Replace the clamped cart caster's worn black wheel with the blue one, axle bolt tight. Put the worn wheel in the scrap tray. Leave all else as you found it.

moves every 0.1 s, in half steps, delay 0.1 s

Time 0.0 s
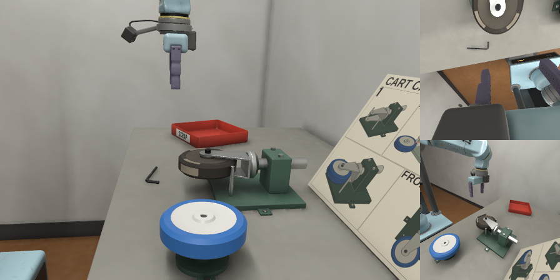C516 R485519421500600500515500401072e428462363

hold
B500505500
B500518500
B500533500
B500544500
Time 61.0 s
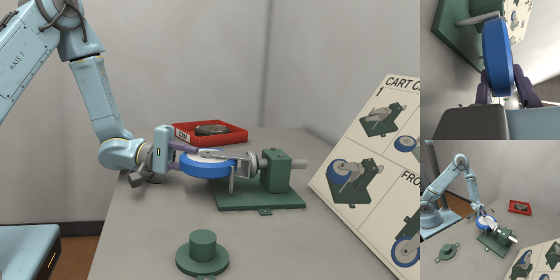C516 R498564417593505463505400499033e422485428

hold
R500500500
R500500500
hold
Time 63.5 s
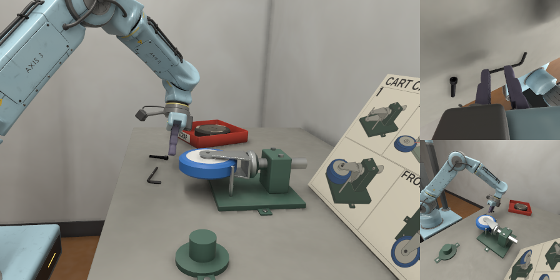C516 R481568450486593466513467406022e445482411

R500506550537556549500
R498508542533552544500
R499510533528546538500
R493508522518532527500
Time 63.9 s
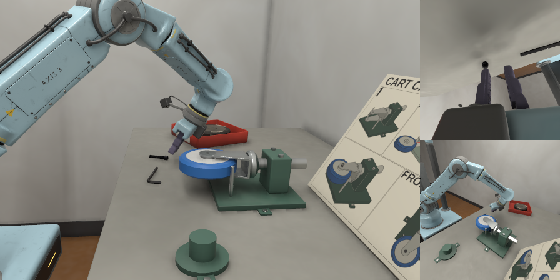C516 R481569462447585506479494402022e459489405

R492510512511520517500
R495508504505510511500
hold
hold
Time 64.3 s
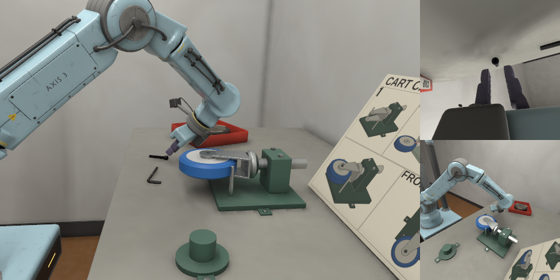C516 R480570465439575524464500407022e463491402

hold
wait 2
R499500497
hold
hold
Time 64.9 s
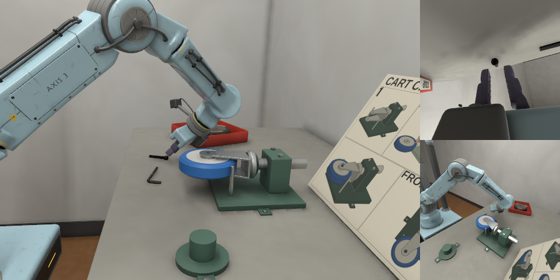C516 R480570465438575524464500407022e464491402

hold
R494506501
R489512502501502498500
R485518504
R483520503
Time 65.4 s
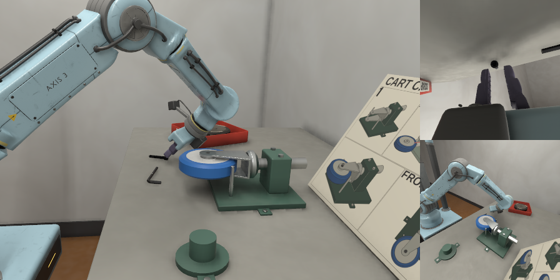C516 R478572465439575525463501407022e463491402

R483518503
R487512501
hold
hold
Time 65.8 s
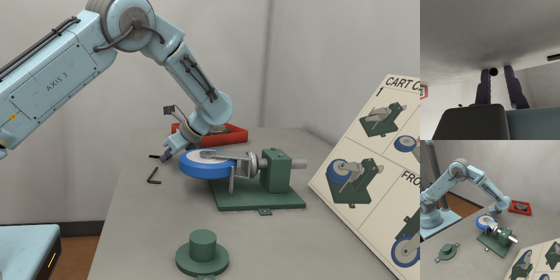C516 R476575466439575525463501407022e463491403

R500502500500500500490
R500502500500500500490
R500502500500500500490
R500502500500500500487
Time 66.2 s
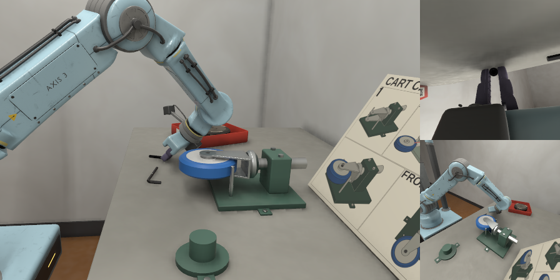C516 R475575466439575525463501407013e463491403

hold
hold
hold
hold
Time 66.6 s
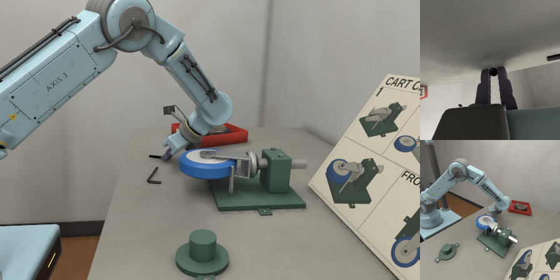C516 R475575466439575525463501407012e463491403

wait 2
R500492500
R500480500498500499500
R504466493492502490500
R511456483485502476500
R524444461473506458500
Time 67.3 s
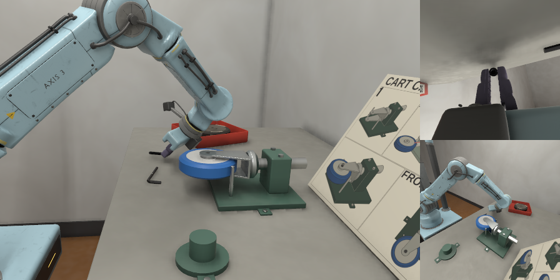C516 R476571465441577523462499407012e460488403

R539436437463510444500
R554428416453518433500
R564424401451524426500
R565426395451528426500
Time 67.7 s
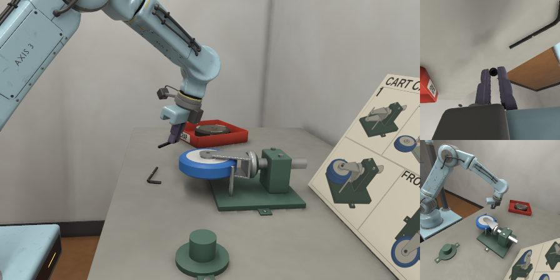C516 R485556450483599500451492413012e437471399

R566428390451532429500
R564436393455530434500
R559450405459526442500
R548468421463520451500
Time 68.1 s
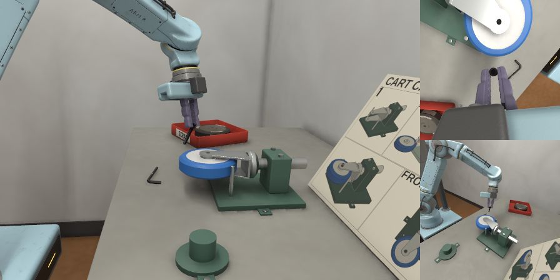C516 R497543430524592470431494427012e427466397

R535484440468514462500
R522498464478510476500
R511508483486506486500
R503508495
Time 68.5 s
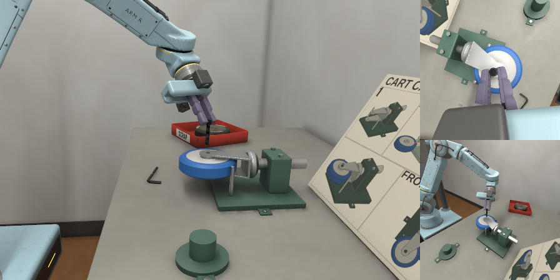C516 R505539416543574448423500437012e424467400

R501504498497500498500
hold
hold
R497504501499500502500
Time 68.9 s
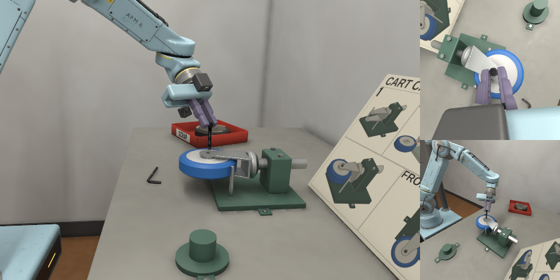C516 R506540416545571445422500437012e424468402

R496508499
R496508499499500502500
R498506499
R500510500
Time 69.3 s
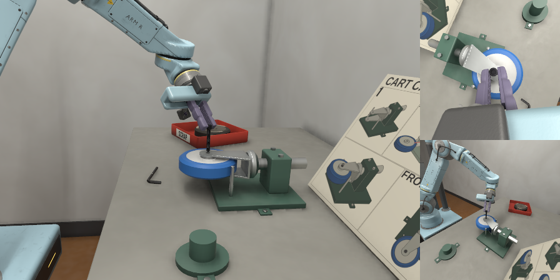C516 R505541416544571444422499437012e424468402

R500514500
R500512500
R500508500
R500506500
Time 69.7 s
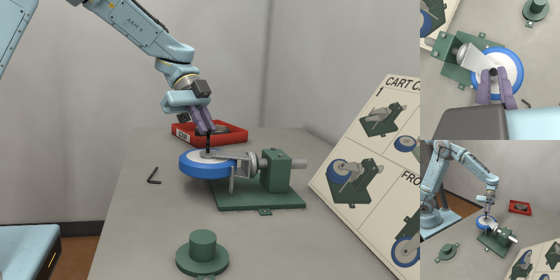C516 R505543416544571444422499437012e424468403

hold
R500500500
hold
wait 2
R500506500
